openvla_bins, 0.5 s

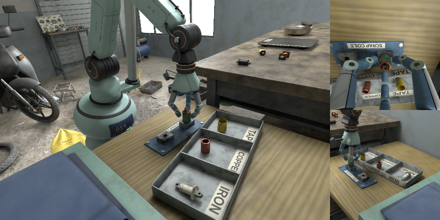R 76 6 690, 6 87 48, 96 -18 20, 40, tips 0 -28 147, 24 14 147, -24 14 146. Base. Camera 407, -8 -87 -48

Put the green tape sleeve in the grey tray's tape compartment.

129 135 132 128 128 128 24 128 133 127 125 126 127 132 125 128 128 128 128
